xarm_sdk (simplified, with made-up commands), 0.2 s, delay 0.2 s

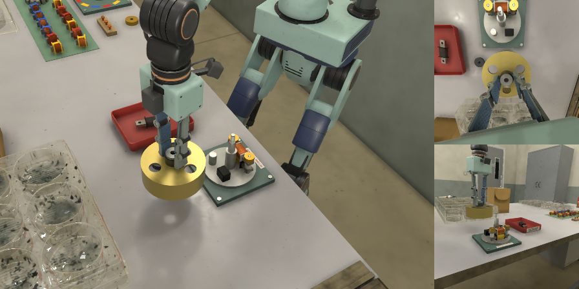R 649 65 148, 0 0 -100, 15 99 0, 32. Base. Camera 1084 451 755, -59 -39 -71, -59 80 5
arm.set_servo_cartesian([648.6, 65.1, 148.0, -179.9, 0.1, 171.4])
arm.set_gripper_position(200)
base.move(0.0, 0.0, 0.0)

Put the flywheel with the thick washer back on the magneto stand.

arm.set_servo_cartesian([576.0, 88.9, 207.6, -180.0, -0.1, 171.4])
arm.set_gripper_position(127)
base.move(0.1, -0.1, 0.0)
